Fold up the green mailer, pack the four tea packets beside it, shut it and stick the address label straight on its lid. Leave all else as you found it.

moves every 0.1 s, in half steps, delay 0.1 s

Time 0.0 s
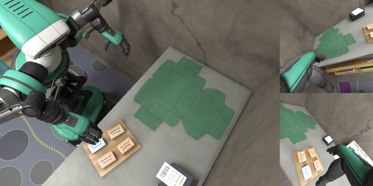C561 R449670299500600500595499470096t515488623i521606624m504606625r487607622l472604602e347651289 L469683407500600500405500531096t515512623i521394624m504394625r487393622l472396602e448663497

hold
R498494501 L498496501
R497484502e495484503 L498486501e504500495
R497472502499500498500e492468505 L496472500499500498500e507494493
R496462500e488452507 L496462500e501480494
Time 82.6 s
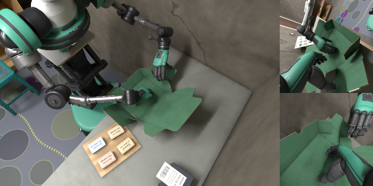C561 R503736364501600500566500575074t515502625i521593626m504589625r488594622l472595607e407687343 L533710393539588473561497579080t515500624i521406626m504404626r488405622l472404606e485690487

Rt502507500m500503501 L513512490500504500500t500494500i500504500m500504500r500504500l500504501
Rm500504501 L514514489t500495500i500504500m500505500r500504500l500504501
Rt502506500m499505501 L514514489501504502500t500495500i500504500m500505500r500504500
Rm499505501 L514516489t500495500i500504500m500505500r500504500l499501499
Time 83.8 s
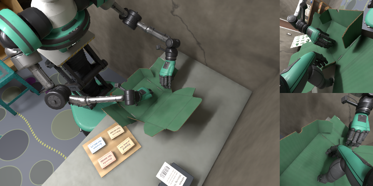C561 R503736364501600500566499575075t515503625i521593626m504592626r488594622l472595607e407687343 L542722385537588472565498576049t515485624i521420626m504422626r488421622l472410609e489689476

Rt502501500m500507500 L497502490t500496500i500506500m500506500r499505500
L497502492t500494500m500506500r500505500
L495502494t499497500i500506500m500506500r500506500
Rt502501500 L494502492t499494500i500506500m500506500r500506500
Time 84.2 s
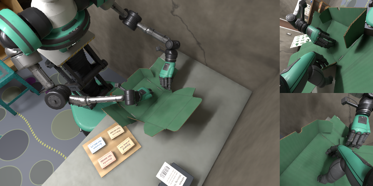C561 R503736364501600500566499575077t515502625i521593626m504595625r488594622l472595607e407687343 L542723383537588471564497576036t516479624i521428626m504429626r487427622l472410609e489689475

Rt501500500m500504501 L496500491t500497500i500506500m500505500r500506500
Rm500503501 L497500492t500494500i500506500m500506500r500506500
L498500494t500496500i500506500m500505500r500506500
Rm500502501 L498500497t500493500i500506500m500506500r500506500
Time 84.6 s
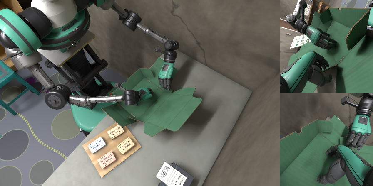C561 R503736364501600500566499575078t515502624i521593626m504596625r488594622l472595607e407687343 L540722382537588471564497576024t515474624i521435626m504436626r487434622l472410609e488690474

L498500497t500496500i500506500r500506500
Rt501500501m500502501 L499502496t500496500i501506500m500506500r500506500
Rm500501501 L498502494t500496500i501506500m500506500r500506500
Rt501499501 L498500494t500496500i500507500m500506500r500506500
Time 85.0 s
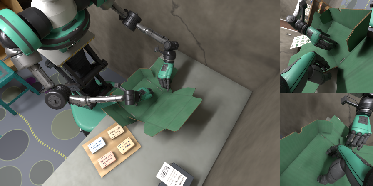C561 R503736364501600500566499575078t515501624i521593626m504595625r488594622l472595607e407687343 L539722381537588471564497576011t515468624i521442626m504442626r487441622l472410609e488690474

Rt501499500m500501500 Lt500496500i500506499m500505499r500506499
Lt500499500m500502499r500505499
Lt501486495i499508496m500505497r500507500
Lt503472487i498513493m500508495r501504499l501501500
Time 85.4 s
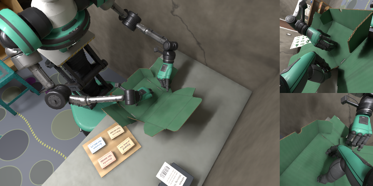C561 R503736364501600500566499575078t515501625i521593626m504594625r488594622l472595607e407687343 L539722381537588471565498576003t515466625i521448626m504447626r487448622l472410609e488690474

Rm501501501 Lt504466482i498517491m501511494r501505498
Rm501500501 Lt504468483r502508496l501502500
Lt504470484i500518492r501507497l500502501
Lm500511494l500503501
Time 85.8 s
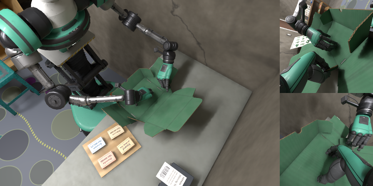C561 R503736364501600500566499575078t515501625i521593626m504595625r488594622l472595607e407687343 L538722380537588471565498576000t515462623i521449625m505447625r487449622l473411609e488690474

hold
Rt501499500m500499501 L504502502l501500500
L498504507493498490500
Rt501498499m500499500 L487506512484498482500
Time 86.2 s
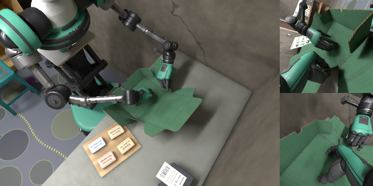C561 R504736364501600500566499575078t515501625i521593626m504595625r488594622l472595607e407687343 L538722380537588471565498576000t515462623i521450625m504447625r487449622l472413610e488690474

R492526496 L482508516479498476500
R492520499503502500500t501497500i500502500m500501500r500501500l500501500 L482510516478498474500e446526551
R492496503503508500500t501496500 L485510514482500479500r501507497
R490470507503514500500t502497501i500501500m501500501 L490508510488500484500
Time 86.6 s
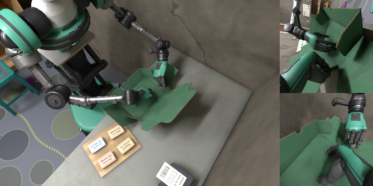C561 R503736364501600500567499575079t514500624i521594626m504594625r488594622l472596607e406687343 L535722383551576459564499577000t515462623i521450625m504448625r487449622l472412610e479695484

R482448513505514496500t500501500
R467442520506512495500t499504500i500498500m500498500r500498500l500498501
R454454522506510495500t499504500i500499500m500500499r500497500 Lt502471486i498519490m501509495l500499500
R447466520507506492500t500514501i500493500m500496499r500494500l500496502
